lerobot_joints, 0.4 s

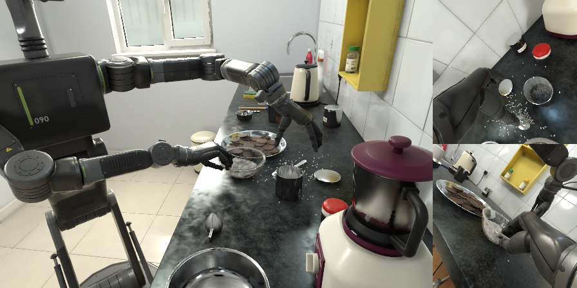R joints 60 -19 -94 66 -150 15 -147, 323 404 960, 11 57 -82, 14 80 58, 0, tips 15 41 124, 21 54 126, 4 57 125, -12 63 121, -28 53 109. L joints 78 79 -77 88 61 -64 48, 491 562 1044, 0 1 -100, -84 -54 0, 96, tips 15 11 123, 21 -104 125, 4 -105 125, -13 -104 122, -28 -100 104. Torso joints 368. Camera 980 -40 1410, -76 50 -42, 57 82 -6
{"right_j1.pos": 60.1, "right_j2.pos": -19.3, "right_j3.pos": -93.5, "right_j4.pos": 66.3, "right_j5.pos": -150.2, "right_j6.pos": 14.9, "right_j7.pos": -147.2, "right_grip.pos": 0, "right_thumb_x.pos": 15.2, "right_thumb_y.pos": 41.0, "right_thumb_z.pos": 123.8, "right_index_x.pos": 21.3, "right_index_y.pos": 54.2, "right_index_z.pos": 125.5, "right_middle_x.pos": 4.1, "right_middle_y.pos": 56.5, "right_middle_z.pos": 124.8, "right_ring_x.pos": -12.4, "right_ring_y.pos": 62.9, "right_ring_z.pos": 121.3, "right_little_x.pos": -27.9, "right_little_y.pos": 53.2, "right_little_z.pos": 109.4, "left_j1.pos": 78.5, "left_j2.pos": 78.9, "left_j3.pos": -77.3, "left_j4.pos": 88.2, "left_j5.pos": 60.7, "left_j6.pos": -64.5, "left_j7.pos": 47.7, "left_grip.pos": 100, "left_thumb_x.pos": 15.0, "left_thumb_y.pos": 10.7, "left_thumb_z.pos": 123.4, "left_index_x.pos": 21.3, "left_index_y.pos": -103.8, "left_index_z.pos": 124.8, "left_middle_x.pos": 4.3, "left_middle_y.pos": -104.7, "left_middle_z.pos": 125.4, "left_ring_x.pos": -12.7, "left_ring_y.pos": -104.5, "left_ring_z.pos": 121.8, "left_little_x.pos": -27.7, "left_little_y.pos": -100.3, "left_little_z.pos": 104.4, "t1.pos": 368.0}

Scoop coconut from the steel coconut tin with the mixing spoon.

{"right_j1.pos": 59.9, "right_j2.pos": -19.2, "right_j3.pos": -93.3, "right_j4.pos": 66.4, "right_j5.pos": -150.4, "right_j6.pos": 14.9, "right_j7.pos": -147.1, "right_grip.pos": 0, "right_thumb_x.pos": 22.1, "right_thumb_y.pos": 67.0, "right_thumb_z.pos": 111.8, "right_index_x.pos": 19.4, "right_index_y.pos": 34.3, "right_index_z.pos": 115.6, "right_middle_x.pos": 4.4, "right_middle_y.pos": 49.3, "right_middle_z.pos": 121.2, "right_ring_x.pos": -12.5, "right_ring_y.pos": 60.9, "right_ring_z.pos": 120.9, "right_little_x.pos": -27.8, "right_little_y.pos": 53.4, "right_little_z.pos": 109.4, "left_j1.pos": 75.3, "left_j2.pos": 85.0, "left_j3.pos": -76.5, "left_j4.pos": 80.5, "left_j5.pos": 80.3, "left_j6.pos": -51.7, "left_j7.pos": 14.1, "left_grip.pos": 100, "left_thumb_x.pos": 15.1, "left_thumb_y.pos": 10.3, "left_thumb_z.pos": 123.2, "left_index_x.pos": 21.2, "left_index_y.pos": -103.9, "left_index_z.pos": 124.8, "left_middle_x.pos": 4.4, "left_middle_y.pos": -105.0, "left_middle_z.pos": 125.3, "left_ring_x.pos": -12.7, "left_ring_y.pos": -104.4, "left_ring_z.pos": 121.9, "left_little_x.pos": -28.3, "left_little_y.pos": -102.9, "left_little_z.pos": 102.9, "t1.pos": 368.0}
